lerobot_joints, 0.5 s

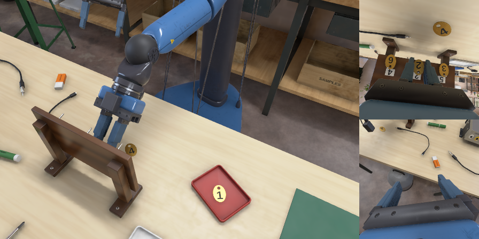R joints -22 -10 118 0 -62 160, 491 -51 111, 66 26 -71, 57 -79 24, 94. L joints 1 24 63 -12 -36 15, 750 257 66, 77 14 -62, -18 98 0, 27. Torso joints 789. Base. Camera 918 618 574, -50 -42 -76, -64 77 0
{"right_j1.pos": -21.9, "right_j2.pos": -10.4, "right_j3.pos": 117.8, "right_j4.pos": -0.1, "right_j5.pos": -62.3, "right_j6.pos": 160.4, "right_grip.pos": 100, "left_j1.pos": 1.1, "left_j2.pos": 24.2, "left_j3.pos": 62.8, "left_j4.pos": -12.1, "left_j5.pos": -36.4, "left_j6.pos": 15.3, "left_grip.pos": 29, "t1.pos": 789.1, "forward.pos": 0.0, "left.pos": 0.0, "turn_left.pos": 0.0}

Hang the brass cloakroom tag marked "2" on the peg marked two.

{"right_j1.pos": -21.9, "right_j2.pos": -10.5, "right_j3.pos": 117.8, "right_j4.pos": -0.1, "right_j5.pos": -62.3, "right_j6.pos": 160.4, "right_grip.pos": 100, "left_j1.pos": 1.4, "left_j2.pos": 27.3, "left_j3.pos": 57.4, "left_j4.pos": -12.4, "left_j5.pos": -34.0, "left_j6.pos": 15.6, "left_grip.pos": 47, "t1.pos": 789.1, "forward.pos": 0.1, "left.pos": 0.0, "turn_left.pos": 0.0}
